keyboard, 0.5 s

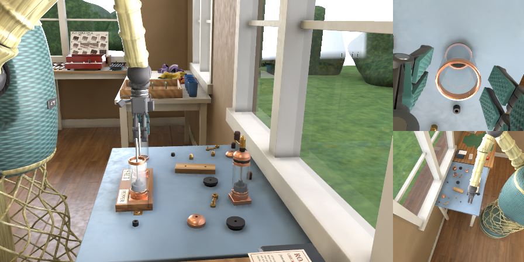R -202 411 1263, 0 100 0, -3 0 100, 70. Base. Camera 1310, 0 30 95, 100 -1 0

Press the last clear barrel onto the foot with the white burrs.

> e1 x56
